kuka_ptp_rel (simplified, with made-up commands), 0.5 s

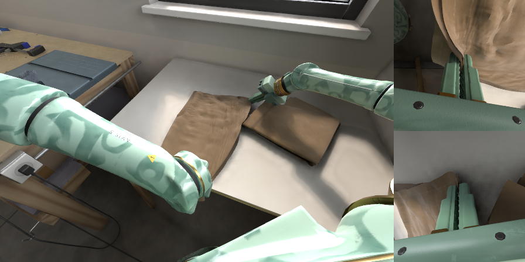R joints 62 74 -69 82 119 -46 48, 559 -457 22, 56 34 -76, -47 -62 -62, 3. L joints 110 -8 -116 120 84 -71 -154, 300 -91 26, 26 -22 -94, 71 -62 34, 3. Torso joints 334. Base. Head -22 50. Camera 139 -29 466, 60 -24 -76, -37 -93 0

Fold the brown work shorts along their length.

R: PTP_REL {A1 0.34, A2 -0.11, A3 0.01, A4 -0.16, A5 -0.13, A6 -0.92, A7 0.03}
R: GRIP(17.6)
L: PTP_REL {A1 0.06, A2 -0.05, A3 -0.05, A4 0.18, A5 -0.49, A6 -0.21, A7 0.61}
L: GRIP(22.2)
